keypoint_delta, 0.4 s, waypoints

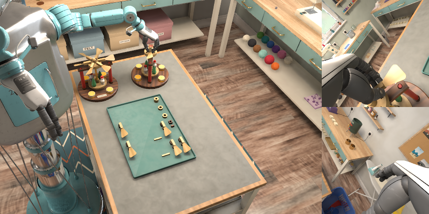R -266 593 500, 0 100 0, 71 0 -71, 96, tips 15 -12 123, 21 106 124, 4 106 125. L -12 983 1338, 0 100 0, -100 0 1, 8, tips 15 -35 124, 23 -58 126, 6 -58 125. Base. Camera 1208, 3 73 68, 100 -4 0

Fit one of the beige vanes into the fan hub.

R500500500 L500524500508501501492501501t501493498i499504499m500503499 B500500500
